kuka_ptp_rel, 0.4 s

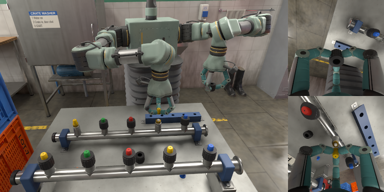R joints 89 24 -83 94 -131 119 103, 512 -86 141, 0 0 -100, -29 96 0, 14, tips 0 -16 133, 13 7 133, -13 8 133. L joints 105 37 -94 109 -113 110 -12, 462 158 194, 0 0 -100, 67 -74 0, 29, tips 0 23 131, 19 -10 131, -20 -10 131. Torso joints 324. Base. Camera 1083 -261 549, -86 17 -49, 21 98 -1

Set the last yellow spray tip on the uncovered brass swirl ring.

R: PTP_REL {A1 -3.03, A2 0.29, A3 -0.54, A4 0.44, A5 -1.56, A6 -2.33, A7 1.18}
R: GRIP(0.0)
L: GRIP(14.0)
